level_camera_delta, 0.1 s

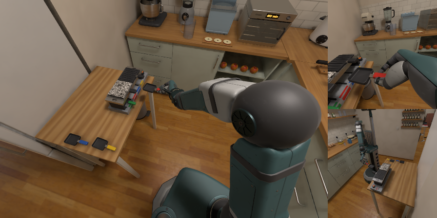R -19 552 505, -67 66 34, 44 -1 90, 5, tips 15 31 124, 16 58 126, 7 44 63. Base. Head 33 56. Camera 698, 0 83 56, 100 0 0

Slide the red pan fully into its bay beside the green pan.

R466535504501495502495t502519494i503481493m500501499 B500500500
